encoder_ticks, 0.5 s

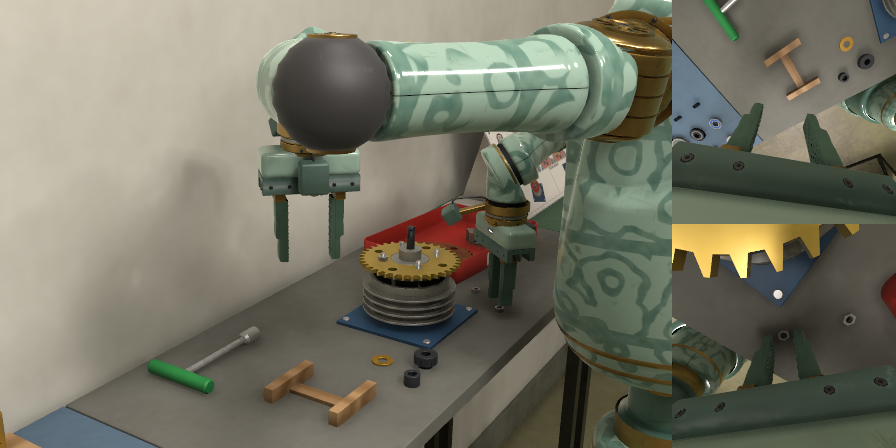R joints 61 33 -96 124 86 -104 76, 283 -100 869, 0 0 -100, 77 -64 0, 23. L joints 105 71 -103 128 122 -103 44, 359 305 1052, 0 1 -100, -71 -70 0, 49. Torso joints 389. Base. Camera -196 1081 1402, 53 -79 -32, -83 -56 0
2747,2425,951,3462,3021,864,2918,23,3242,2856,872,3505,3440,876,2545,49,389,0,0,2048

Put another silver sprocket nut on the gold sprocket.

2724,2422,946,3438,2988,884,2896,23,3242,2856,872,3506,3440,876,2545,49,389,0,0,2048
